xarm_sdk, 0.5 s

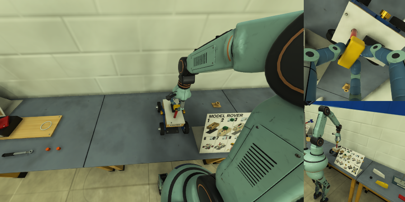R 387 27 279, -6 1 -100, 100 -1 -6, 25, tips 0 -24 147, 15 12 144, -15 12 145. Base. Camera 43 205 767, 62 -4 -78, -7 -100 0
arm.set_servo_cartesian([387.3, 27.3, 279.4, -176.4, -0.3, 89.4])
arm.set_gripper_position(150)
arm.move_thumb(0.0, -23.7, 146.9)
arm.move_index(14.8, 11.7, 144.4)
arm.move_middle(-15.1, 11.7, 144.7)
base.move(0.0, 0.0, 0.0)

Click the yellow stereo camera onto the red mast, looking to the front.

arm.set_servo_cartesian([387.5, 27.3, 271.7, -176.4, -0.3, 89.4])
arm.set_gripper_position(64)
arm.move_thumb(0.0, -15.1, 144.1)
arm.move_index(12.3, 6.7, 142.6)
arm.move_middle(-12.6, 6.7, 142.9)
